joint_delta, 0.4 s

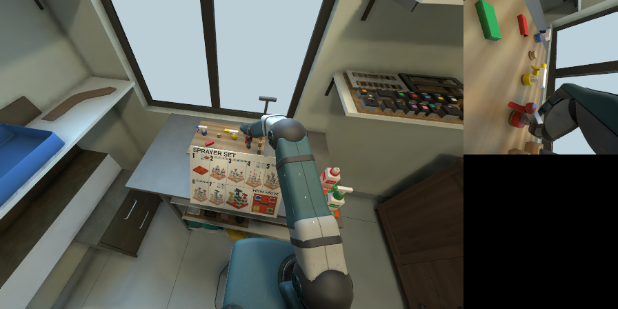R joints -18 63 74 -6 -49, 769 216 71, 47 -32 -82, 57 82 0, 7, tips 15 31 125, 16 62 126, 6 44 74. Torso joints 641. Base. Camera 14 187 825, 60 11 -79, 19 -98 0

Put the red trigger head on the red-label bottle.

R500500500500500493t500508498i501489497m500500499 B500500500
